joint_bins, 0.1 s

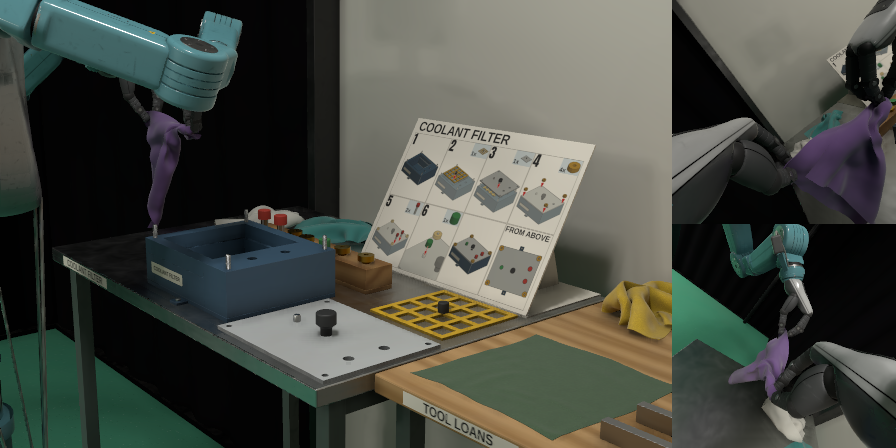R joints 63 44 -63 106 88 -57 -23, 449 -85 259, 4 16 -99, 25 95 17, 0, tips 16 42 123, 21 55 125, 5 53 124. L joints 36 31 -41 130 21 -88 54, 449 101 260, 15 -22 -96, -98 9 -18, 0, tips 16 -41 123, 21 -55 125, 4 -57 124. Torso joints 418. Base. Camera -447 -1663 511, 60 76 -24, 79 -62 0

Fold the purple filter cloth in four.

128 128 128 128 128 128 128 1 128 128 128 128 128 128 128 128 128 128 128 128 128 128 128 128 0 128 128 128 128 128 128 128 128 128 128 128 128 128
